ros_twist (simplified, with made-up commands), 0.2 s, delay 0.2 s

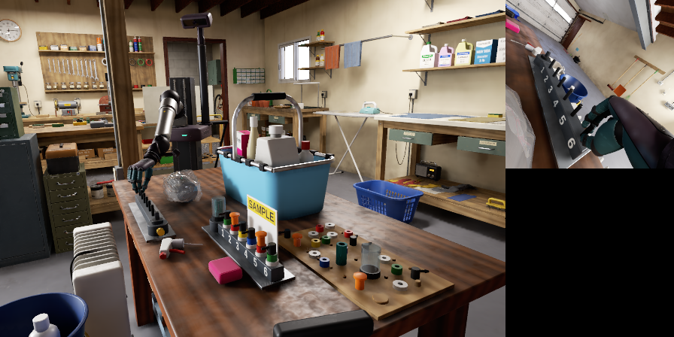R 861 162 65, 37 -6 -93, 91 -17 38, 7, tips 15 32 125, 24 56 125, 6 53 126, -10 40 66, -21 39 60. Base. Camera 2047 819 435, -96 -17 -22, -17 99 -3

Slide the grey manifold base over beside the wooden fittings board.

twist: {linear: {x: -0.025, y: -0.023, z: -0.001}, angular: {x: 0.00, y: 0.00, z: 0.00}}
gripper: {position: 0.000}
thumb: {thumb_x: 0.006, thumb_y: 0.052, thumb_z: -0.012}
index: {index_x: -0.006, index_y: 0.001, index_z: -0.006}
middle: {middle_x: 0.000, middle_y: -0.033, middle_z: -0.010}
ring: {ring_x: 0.004, ring_y: 0.000, ring_z: -0.010}
little: {little_x: 0.001, little_y: 0.000, little_z: -0.011}
cmd_vel: {linear: {x: 0.000, y: 0.000}, angular: {z: 0.00}}
